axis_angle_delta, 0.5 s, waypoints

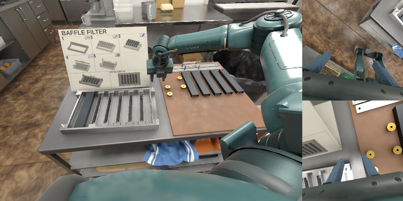R 554 -342 82, 32 -14 -94, -42 -91 0, 46. L 337 277 239, 0 1 -100, 0 -100 -1, 110. Base. Head -30 46. Camera 99 -40 492, 60 -35 -72, -50 -87 0

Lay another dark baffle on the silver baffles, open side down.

right position: -2.1 -19.0 -0.1; rotation: 0.02 0.06 1.00 0.5
left position: 0.0 0.0 0.0
base: 0.0 0.0 0.0
